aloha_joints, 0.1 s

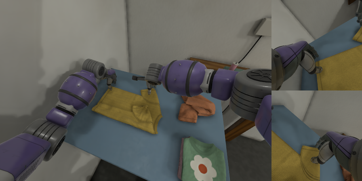R joints 99 12 -104 69 44 -58 82, 620 -6 46, -1 0 -100, 100 -7 -1, 39, tips 15 20 125, 21 74 126, 4 73 125, -12 74 122. L joints 56 20 -19 77 21 -68 11, 625 216 43, 0 0 -100, -100 6 0, 39, tips 15 -19 124, 21 -74 125, 4 -74 125, -13 -74 122. Torso joints 459. Base. Head 8 48. Camera 152 11 544, 66 9 -74, 14 -99 0
[0.978, 0.351, -0.339, 1.352, 0.367, -1.184, 0.189, 0.41, 0.015, -0.019, 0.124, 0.021, -0.074, 0.125, 0.004, -0.074, 0.125, -0.013, -0.074, 0.122, 1.728, 0.215, -1.816, 1.207, 0.768, -1.013, 1.425, 0.40, 0.015, 0.020, 0.125, 0.021, 0.074, 0.126, 0.004, 0.073, 0.125, -0.012, 0.074, 0.122, 0.459, 0.000, 0.000, 0.000, 0.139, 0.836]

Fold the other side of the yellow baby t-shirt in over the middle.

[0.978, 0.351, -0.339, 1.353, 0.367, -1.184, 0.189, 0.41, 0.015, -0.019, 0.124, 0.021, -0.074, 0.125, 0.004, -0.075, 0.126, -0.013, -0.074, 0.122, 1.724, 0.191, -1.807, 1.122, 0.826, -0.955, 1.309, 0.41, 0.015, 0.020, 0.125, 0.021, 0.075, 0.125, 0.004, 0.073, 0.125, -0.012, 0.074, 0.122, 0.459, 0.000, 0.000, 0.000, 0.139, 0.836]
